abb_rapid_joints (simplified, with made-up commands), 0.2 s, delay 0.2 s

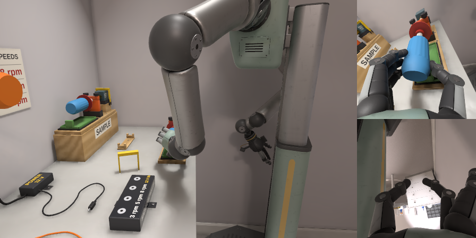R joints -42 15 -28 100 33 -94 86, -41 -221 717, -61 -17 -78, 10 -98 14, 25, tips 0 -22 145, 23 102 129, 0 21 146, -23 101 131. L joints 38 70 -121 108 41 23 101, 334 190 920, 52 -81 -26, -79 -35 -51, 50, tips 0 34 144, 23 -26 146, 0 -34 146, -23 -26 146. Torso joints 875. Base. Camera -33 945 1241, 39 -88 -27, -91 -40 -1
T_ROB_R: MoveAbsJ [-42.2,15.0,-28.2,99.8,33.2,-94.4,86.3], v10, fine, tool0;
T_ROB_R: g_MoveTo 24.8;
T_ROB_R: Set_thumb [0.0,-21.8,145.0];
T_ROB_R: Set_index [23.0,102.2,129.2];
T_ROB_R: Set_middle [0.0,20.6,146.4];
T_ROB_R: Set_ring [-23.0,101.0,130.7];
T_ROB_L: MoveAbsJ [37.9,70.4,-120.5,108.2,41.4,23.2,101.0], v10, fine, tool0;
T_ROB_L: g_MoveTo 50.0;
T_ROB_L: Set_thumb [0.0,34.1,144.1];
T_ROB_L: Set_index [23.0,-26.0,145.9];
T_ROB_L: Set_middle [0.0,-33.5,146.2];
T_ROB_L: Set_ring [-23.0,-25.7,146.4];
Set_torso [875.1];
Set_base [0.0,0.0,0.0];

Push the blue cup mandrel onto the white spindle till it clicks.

T_ROB_R: g_MoveTo 24.9;
T_ROB_R: Set_thumb [0.0,-22.0,144.6];
T_ROB_R: Set_index [23.0,101.7,130.0];
T_ROB_R: Set_middle [0.0,21.2,146.1];
T_ROB_R: Set_ring [-23.0,103.2,128.5];
T_ROB_L: MoveAbsJ [39.7,65.5,-120.9,109.7,40.8,16.8,99.9], v150, fine, tool0;
T_ROB_L: g_MoveTo 35.2;
T_ROB_L: Set_thumb [0.0,-5.8,127.2];
T_ROB_L: Set_index [23.0,-4.3,139.0];
T_ROB_L: Set_middle [0.0,-7.6,139.2];
T_ROB_L: Set_ring [-23.0,-1.9,138.4];
Set_base [-0.1,0.0,0.0];
